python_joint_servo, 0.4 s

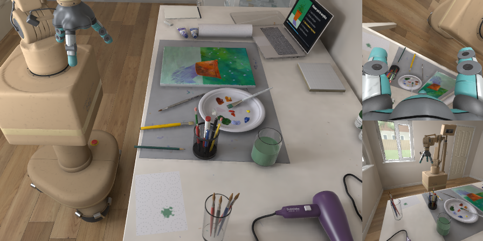R joints 47 -12 102 0 90 -137, 272 -260 353, 0 0 -100, 0 100 0, 133, tips 0 -80 120, 70 40 120, -70 40 120. Torso joints 38. Camera 560 -1014 788, 0 72 -69, 100 2 1
arm.servo_j([0.820, -0.204, 1.780, 0.000, 1.571, -2.390])
arm.gripper.move(0.133)
arm.move_thumb(0.000, -0.080, 0.120)
arm.move_index(0.070, 0.040, 0.120)
arm.move_middle(-0.070, 0.040, 0.120)
torso.move(0.038)

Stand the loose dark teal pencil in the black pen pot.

arm.servo_j([0.820, -0.208, 1.759, 0.000, 1.571, -2.390])
torso.move(0.020)
